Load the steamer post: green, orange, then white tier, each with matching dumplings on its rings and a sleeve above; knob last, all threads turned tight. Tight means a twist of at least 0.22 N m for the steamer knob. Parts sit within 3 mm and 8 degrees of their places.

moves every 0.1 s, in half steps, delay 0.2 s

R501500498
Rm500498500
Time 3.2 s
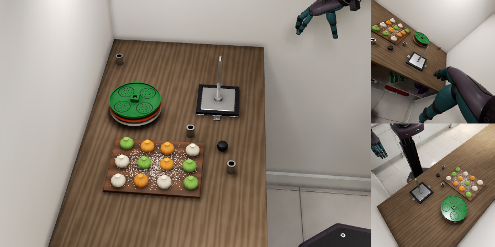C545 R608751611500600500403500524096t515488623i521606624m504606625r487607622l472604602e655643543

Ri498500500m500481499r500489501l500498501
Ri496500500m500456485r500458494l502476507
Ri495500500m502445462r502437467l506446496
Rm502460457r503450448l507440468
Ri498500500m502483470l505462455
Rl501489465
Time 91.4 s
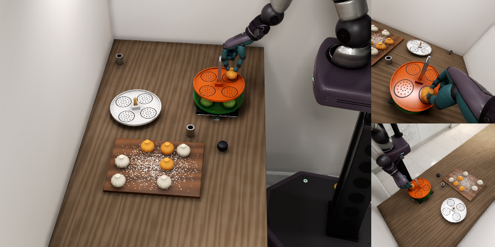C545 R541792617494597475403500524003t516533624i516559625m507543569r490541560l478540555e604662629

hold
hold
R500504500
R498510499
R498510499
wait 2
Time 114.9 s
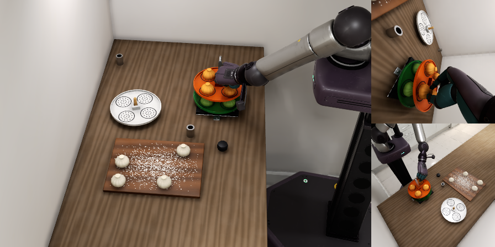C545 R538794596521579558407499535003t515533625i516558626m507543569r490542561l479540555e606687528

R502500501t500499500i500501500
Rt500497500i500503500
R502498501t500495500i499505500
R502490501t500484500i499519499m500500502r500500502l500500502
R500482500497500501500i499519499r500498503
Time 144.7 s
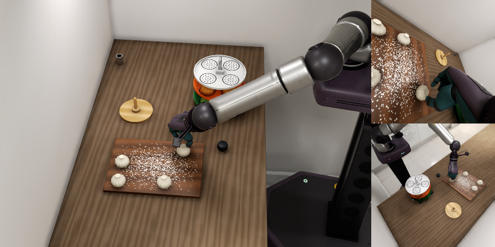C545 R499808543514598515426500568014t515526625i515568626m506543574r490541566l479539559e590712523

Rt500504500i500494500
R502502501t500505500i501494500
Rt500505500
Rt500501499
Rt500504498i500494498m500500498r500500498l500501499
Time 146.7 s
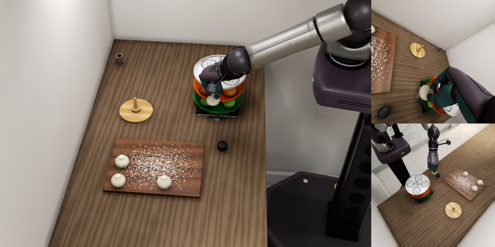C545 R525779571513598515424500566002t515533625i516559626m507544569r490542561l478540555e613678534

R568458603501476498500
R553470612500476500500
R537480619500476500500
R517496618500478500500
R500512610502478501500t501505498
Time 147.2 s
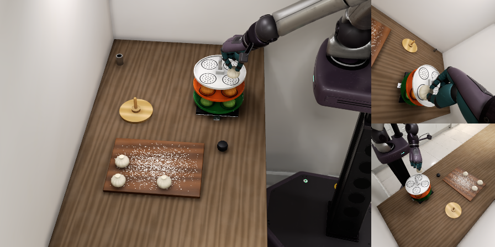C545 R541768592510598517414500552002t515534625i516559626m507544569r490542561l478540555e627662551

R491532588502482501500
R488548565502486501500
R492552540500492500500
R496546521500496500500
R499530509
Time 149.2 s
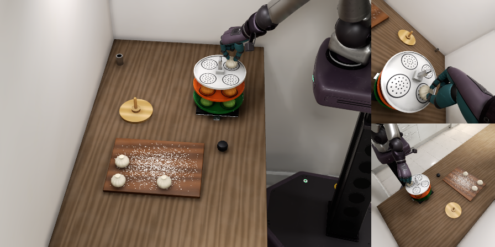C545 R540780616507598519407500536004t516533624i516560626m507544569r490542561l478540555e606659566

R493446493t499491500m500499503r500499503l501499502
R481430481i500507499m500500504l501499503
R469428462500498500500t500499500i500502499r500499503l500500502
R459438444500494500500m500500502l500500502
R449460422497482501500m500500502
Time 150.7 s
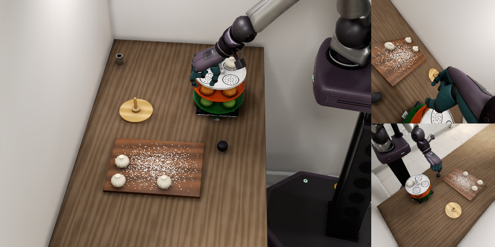C545 R514773570498599514401501484020t515522624i515572625m507543574r491540566l479539560e604657574

R454556395491456499500
R453558396491456499500
R452558398492456498500
R454558399492458498500
R451558400492458498500
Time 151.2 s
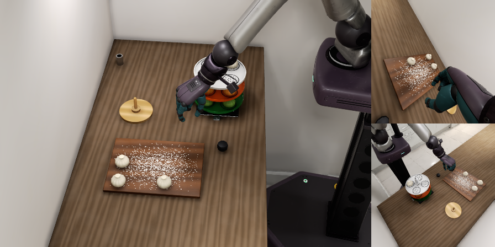C545 R503786545497600507412501453020t515522624i515572625m507543574r491540566l479539560e583666580

R451558400492458498500
R447558402493456496500
R448556405495458497500
R449552415495462497500
R462542435497474498500
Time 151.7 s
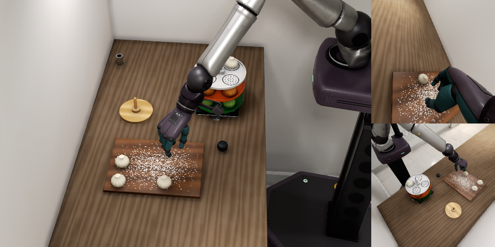C545 R492799522499600502432501426020t515522624i515572625m507543574r491540566l479539560e561687589

R474530458
R489516479
R498506492499498502500
hold
hold
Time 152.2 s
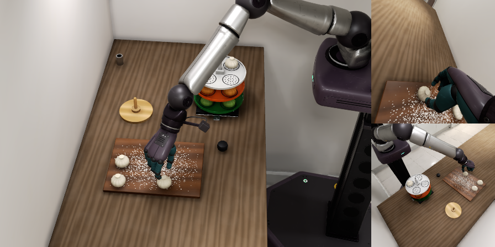C545 R485807510500600500444500417020t515522624i515572625m507543574r491540566l479539560e550707588

hold
R503510502t500505500i500496500
R503520502
R502530501t500505500i500496500
R502530501t500505500i500496500
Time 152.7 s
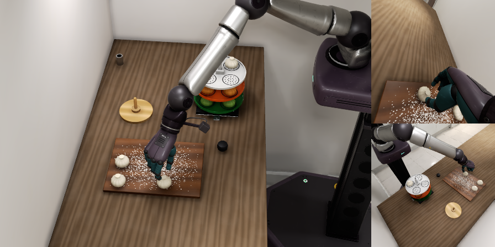C545 R485808510499600500444500417017t515524625i515570625m507543574r491540566l479539560e550708588

R502520501t500505500i500496500
Rt500504500i500496500
Rt500504500i500496500
Rt500504500i500496500
Rt500505500i500495500
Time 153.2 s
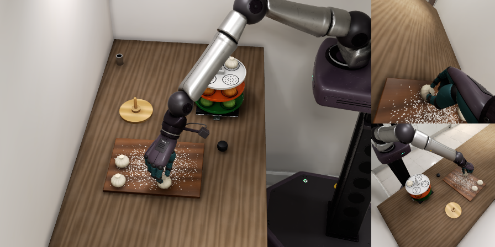C545 R484813510500600500444500417007t515531625i515564625m507543574r491540566l479539560e549712588

R503496502t500502499i500498499
R506490506t500504498i500496498m500500498r500500498l500500498
R508484514498502499500m500500497r500500497
R515472537498506499500t501506499i501495499m500500497l501500497
R522462560500514500500m500500497r499500497
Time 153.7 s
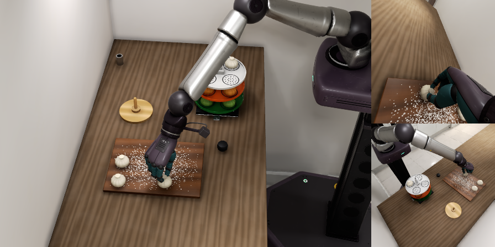C545 R485812511500600500444500417004t515533624i515561625m507543573r491540565l479539558e549711588

R531450584500524500500t500505499m500500497l500501498
R533446600500534500500r500501498
R534444610500540500500
R532444613500540500500
R530442612501540498500
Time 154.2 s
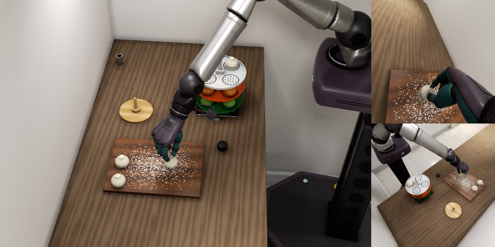C545 R490803526500600499431499427003t515535624i516561625m507544569r490541561l478540555e555696594

R527444613501540498500
R524444613501542498500
R522444614500542500500
R521444616500542500500
R521446616500540500500
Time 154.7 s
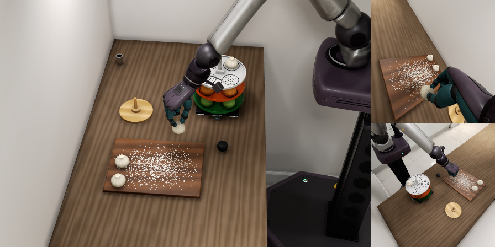C545 R496791551500600499412500453002t515535624i516561625m507544569r490541561l478540555e570676596

R521448616501540498500
R521450616501540498500
R524454618501542498500
R528458620500540500500
R533466619502530501500
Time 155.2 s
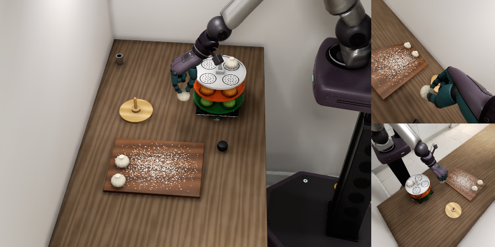C545 R500779577500600499402500482002t515535624i516561625m507543569r490541561l478540555e584664598

R539474620502518501500
R551488616
R563498611
R573512596
R576520579
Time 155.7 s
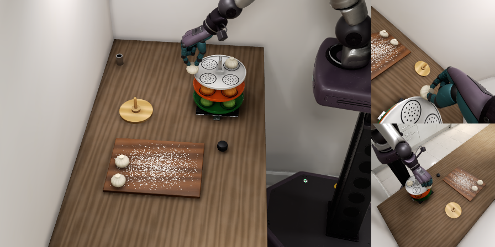C545 R508774603500600500400500500002t515535624i516561625m507543569r490541561l478540555e596658605

R563522555
R545520534
R523512516
hold
hold
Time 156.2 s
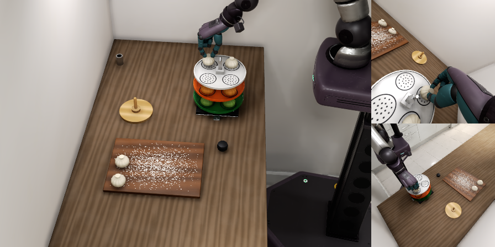C545 R521778617499600500400499500002t515535624i516561625m507543569r490541561l478540555e605658620

hold
hold
hold
R502504501
R503510499
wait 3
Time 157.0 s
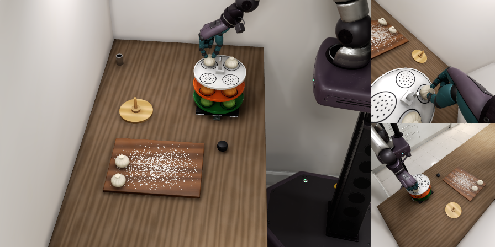C545 R522779618500600500400500500002t515535624i516561625m507543569r490541561l478540555e604658622

R502498501
hold
Rt501503499i500497499
R502500501t500501500i500499500
Rt500499500i500501500
Rt500497500i500503500
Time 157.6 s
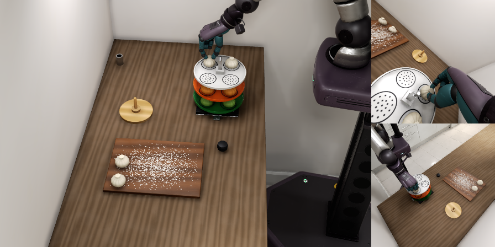C545 R522780618500600500400500500002t515535624i516561625m507543569r490541561l478540555e604659622

R503498499t500495500i500505500
R503490499t500489500i500510500m500500502r500500502l500500502
R499480495500498500500r500499503l500499502
R483468482503496499500l501499503
R465464462505490499500i499501500m499500503r500500502
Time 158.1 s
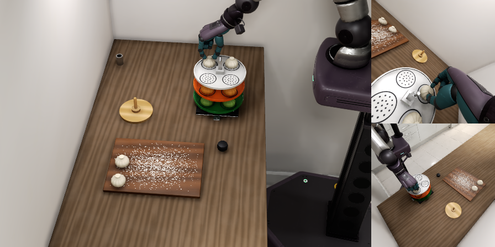C545 R522780618500600500400500500011t515529624i516567625m507543569r490541561l478540556e604658622

R441466436509486501500t500499500i499500500m499500503r500500502l500500502
R425476416511482502500l500500501
R417496402512480503500
R417514398513480501500m500500501
R420532397512480503500
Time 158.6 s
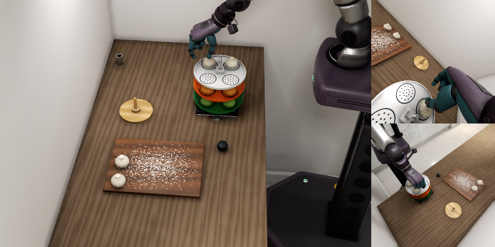C545 R512773608500600504400500492020t515522624i515572625m506543573r491540565l479539559e600657613

R424540398512480503500
R426546399512480503500
R428548400513480506500
R428550400513480506500
R428550400513480506500
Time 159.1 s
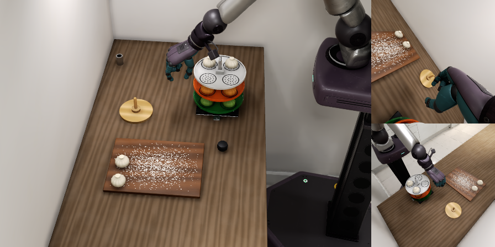C545 R493780586497599514403501477020t515522624i515572625m506543574r491540565l479539559e583665594

R428548400513480506500
R428548400510478506500
R428548400510478506500
R427548401510480506500
R427546401512480507500
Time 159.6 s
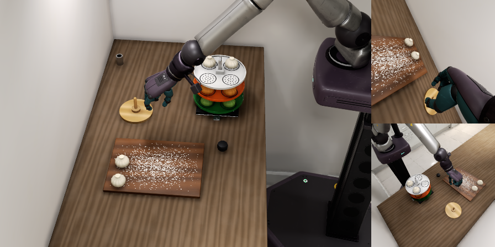C545 R476791563491597523408501462020t515522624i515572625m506543574r491540565l479539559e569680576

R427544401511480509500
R429542405509480508500
R434540413509482508500
R447532433506486506500
R464524455
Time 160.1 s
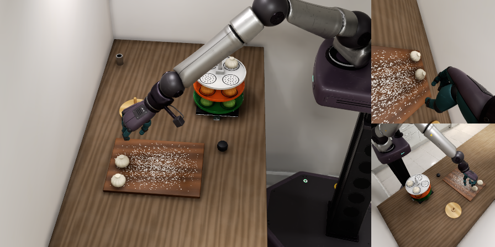C545 R459802541483594529415501448020t515522624i515572625m506543574r491540565l479539559e559701565

R483512478
hold
hold
hold
hold
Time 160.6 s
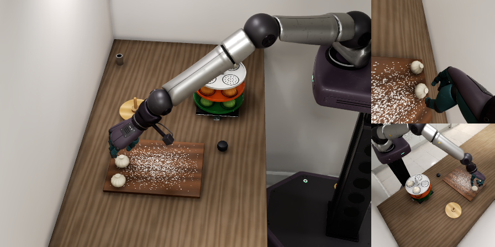C545 R451807531479593531418501443020t515522624i515572625m506543574r491540565l479539559e555714562

hold
R502496501
R502494501
hold
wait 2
R503508502t500505500i500495500
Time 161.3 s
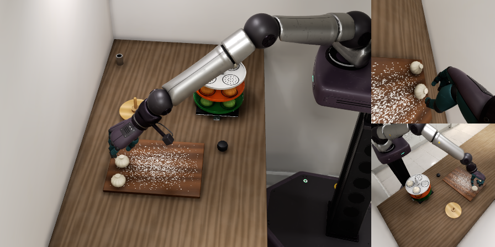C545 R451807531479593530418500443020t515522624i515572625m506543574r491540565l479539559e555714562

R503520502
R503530502502500501500t500505500i500495500
R503528502t500504500i500495500
R503520502t500504500i500495500
Rt500504500i500495500
Rt500504500i501495500
